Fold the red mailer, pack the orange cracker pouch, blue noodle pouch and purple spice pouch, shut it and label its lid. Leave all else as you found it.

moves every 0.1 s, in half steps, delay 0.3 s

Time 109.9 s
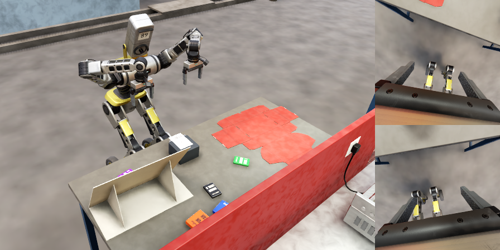C537 R445733617500600500426500433110e375692625 L514728668500600500426500433110e518686739

hold
R500498500 L500498500
R500490500e500490500 L500490500e500490500
R500480500e500478500 L500480500e500478500
R500470500e500470500 L500470500e500468500
R500464500e500464500 L500464500e500464500
R500454500e502458501 L500454500e498460499
R500448500e502456501 L500450500e498458499
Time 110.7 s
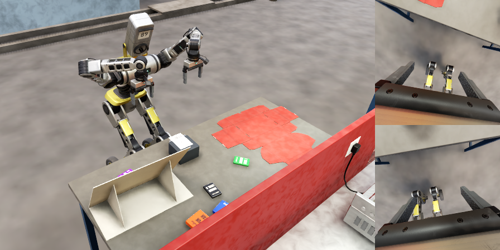C537 R446731617500600500426500433110e375689625 L514726668500600500426500433110e518683739

R500452500e502456501 L500452500e498458499
R500458500e500458500 L500456500e500458500
R500460500e500458500 L500458500e500458500
R500460500e500458500 L500460500e500458500
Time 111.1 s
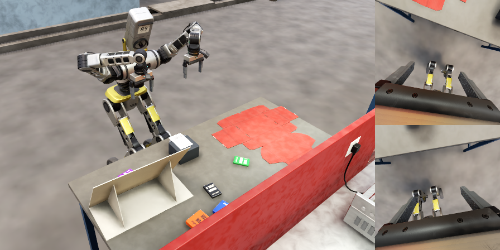C537 R446723617500600500426500433110e375681626 L514717668500600500426500433110e517675739

R500458500e500458500 L500458500e500458500
R500460500e500460500 L500460500e500458500
R500458500e500460500 L500460500e500460500
R500460500e500460500 L500460500e500460500
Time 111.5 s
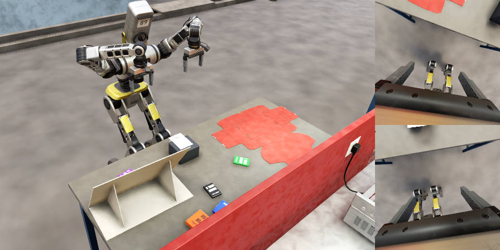C537 R445712617500600500426500433110e375672626 L514707668500600500426500433110e517666739

R500462500e500460500 L500462500e500460500
R500462500e500460500 L500460500e500460500
R500460500e500460500 L500460500e500460500
R500458500e500460500 L500460500e500460500
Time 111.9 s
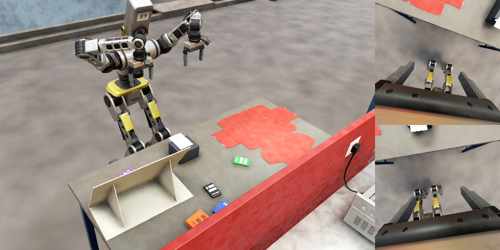C537 R445703617500600500426500433110e375663626 L514698668500600500426500433110e517657739

R500462500e500460500 L500462500e502460501
R500460500e500460500 L500458500e500460500
R500460500e500460500 L500460500e500460500
R500462500e500460500 L500462500e500460500
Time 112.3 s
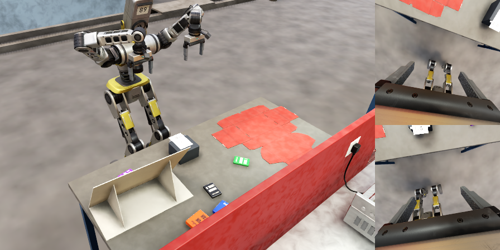C537 R445694617500600500426500433110e375654626 L514689668500600500426500433110e517648739

R500460500e500460500 L500460500e500460500
R500460500e500460500 L500462500e500460500
R500462500e500460500 L500462500e500460500
R500464500e498462499 L500462500e502460501
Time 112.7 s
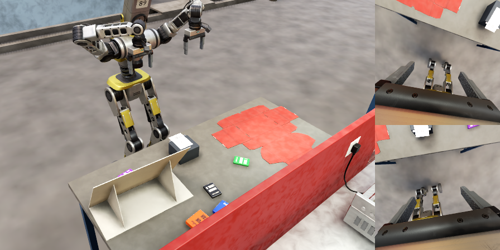C537 R445686617500600500426500433110e375645626 L514680668500600500426500433110e517639739

R500468500e499462497 L500468500e504462502
R500476500e499470497 L500478500e504468502
R500488500e498484499 L500488500e502482501
hold
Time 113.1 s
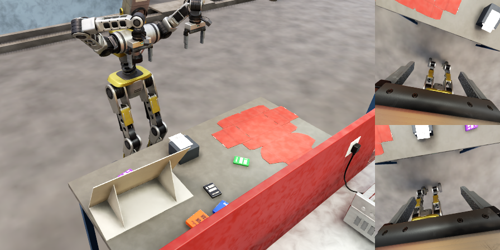C537 R445677617500600500426500433110e375637626 L514672668500600500426500433110e517631739

hold
hold
R500498500
hold
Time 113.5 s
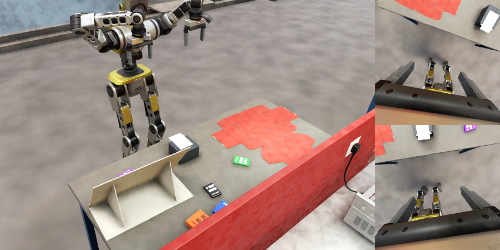C537 R445674617500600500426500433110e375633625 L514669668500600500426500433110e518626739

B500500502
B500500510
B500500521
B500500534
B500500545
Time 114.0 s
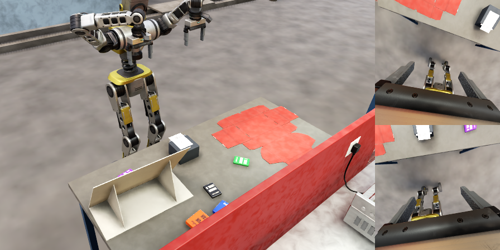C537 R446674617500600500426500432110e375633625 L514669669500600500426500432110e518626739

R502500501 L502500501 B500500554
L501500503 B500500562
R502498501 L501500503 B500500569
R502498501 B500500574
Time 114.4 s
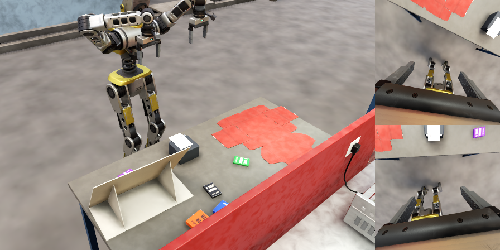C537 R456674620500600500433500426110e385633622 L519669678500600500433500426110e516626749

B500500577
B500500578
R500500500 B500500577
B500500574
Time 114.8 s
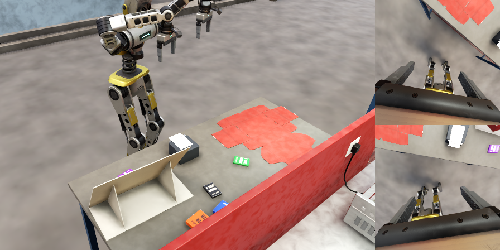C537 R481674632500600500452500412110e408632617 L529669703500600500452500412110e511627768

B500500570
B500500563
B500500555
B500500546
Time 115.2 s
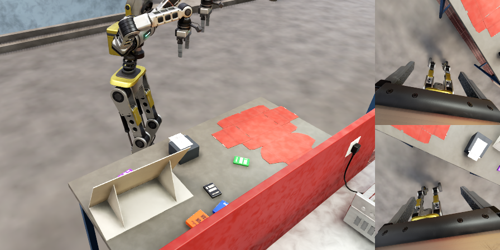C537 R499674647500600500470500404110e435632618 L532669726500600500470500404110e499627789

R498500499 B500500535
B500500523
R499500497 B500500511
R499500497 L500500496 B503500503
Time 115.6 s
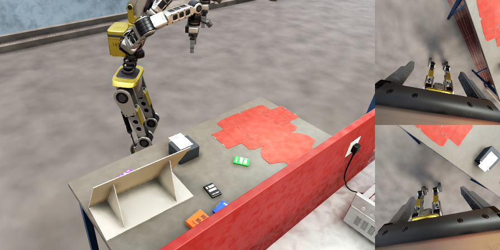C537 R512674662500600500487500401110e453632623 L531669745500600500487500401110e488627802

R499500497 B509500499
L503500499 B517500499
B525500500
B533500501
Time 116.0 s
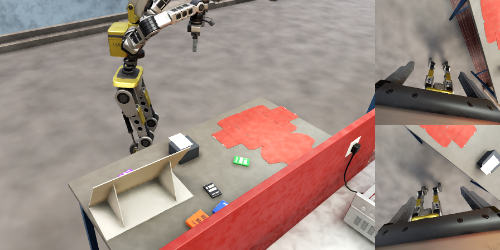C537 R516674666500600500491500400110e458633624 L531669750500600500491500400110e485626805

B541500501
B547500500
B553500500
B558500500
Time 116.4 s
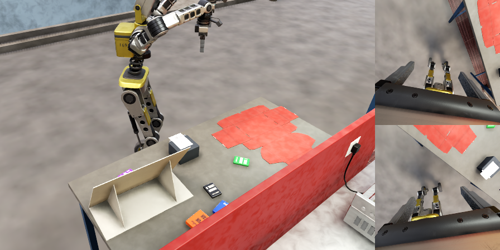C537 R527674665500600500491500400110e468633623 L543668749500600500491500400110e495626804

B562500500
B566500500
B569500500
B570500500
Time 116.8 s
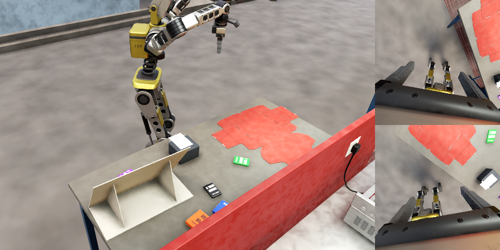C537 R551674663500600500491500400110e491633621 L566669747500600500491500400110e518626802

B571500500
B571500501
B570500501
B568500500
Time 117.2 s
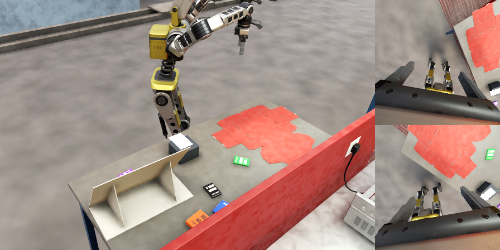C537 R581674660500600500491500400110e520633619 L597669744500600500492500400110e547626799

B565500500
B561500500
B556500500
B550500500
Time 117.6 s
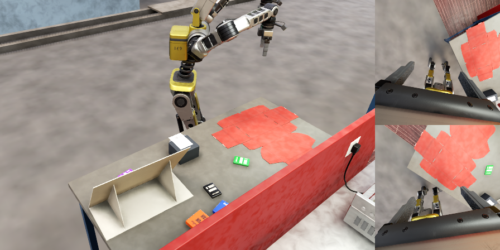C537 R611674657500600500492500400110e550633616 L627669742500600500492500400110e578627797

B544500500
B538500500
B531500500
B523500500
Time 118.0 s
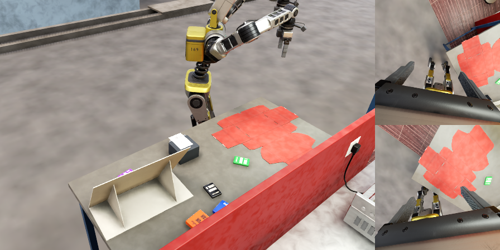C537 R635674655500600500492500400110e575633614 L650669740500600500492500400110e602627794

B515500500
hold
B501500496
B499500488
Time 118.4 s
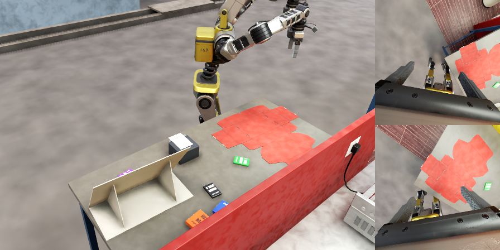C537 R647674654500600500492500400110e589633613 L663669739500600500492500400110e616627793

B500500477
L502502496 B501500466
R499500497 B501500456
B500500447
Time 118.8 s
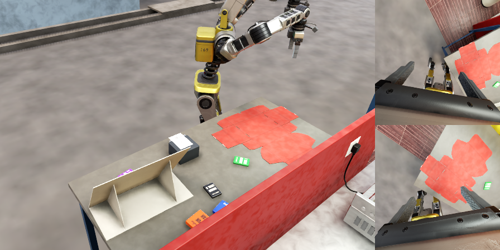C537 R646674652500600500489500401110e589633612 L663669736500600500489500401110e619626792

L498498499 B500500440
R498500499 B500500433
B500500428
B500500424
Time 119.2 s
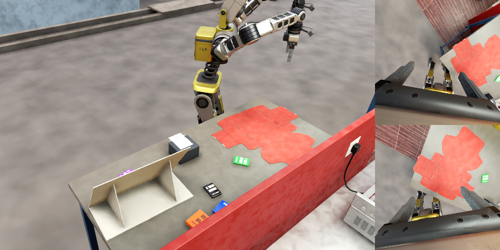C537 R636674639500600500475500403110e575633608 L665669720500600500475500403110e628627783

L498500499 B500500421
B500500420
B500500421
L500500500 B500500422
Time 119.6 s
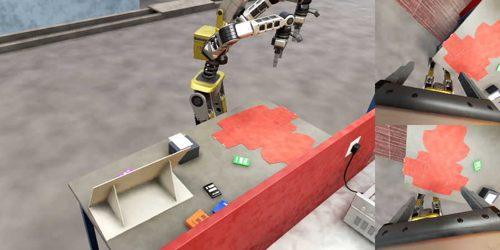C537 R619674624500600500457500410110e551633605 L663669698500600500457500410110e640626765

B500500425
B500500430
B500500436
B500500443
